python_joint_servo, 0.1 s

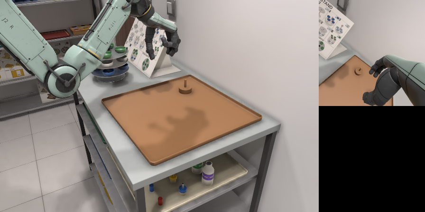R joints 4 19 113 -6 -96 8, 650 -45 228, 0 1 -100, 97 -25 0, 60, tips 19 16 148, 31 95 150, 9 96 150, -13 48 79. Torso joints 760. Base. Camera -34 -709 562, 61 61 -51, 69 -72 -3
arm.servo_j([0.076, 0.339, 1.981, -0.103, -1.682, 0.132])
arm.gripper.move(0.060)
arm.move_thumb(0.019, 0.016, 0.148)
arm.move_index(0.031, 0.095, 0.150)
arm.move_middle(0.009, 0.096, 0.150)
arm.move_ring(-0.013, 0.048, 0.079)
torso.move(0.760)
base.move(0.000, 0.000, 0.000)

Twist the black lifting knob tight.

arm.servo_j([0.087, 0.340, 1.979, -0.096, -1.680, 0.119])
